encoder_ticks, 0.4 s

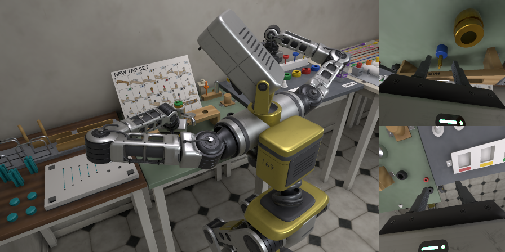R joints 124 77 -100 108 -75 110 -137, 360 -380 981, 1 0 -100, -18 -98 0, 65. L joints 113 62 -115 137 77 -54 37, 380 142 862, 37 -34 -87, 67 74 0, 51. Torso joints 286. Base. Camera -442 565 1535, 71 -42 -56, -56 -83 -8
3464,2926,913,3275,1190,3301,487,65,3336,2750,743,3603,2922,1431,2470,51,286,0,0,2048

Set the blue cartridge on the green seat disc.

3463,2926,913,3274,1190,3300,487,65,3231,2664,724,3534,2798,1485,2536,51,286,0,0,2048
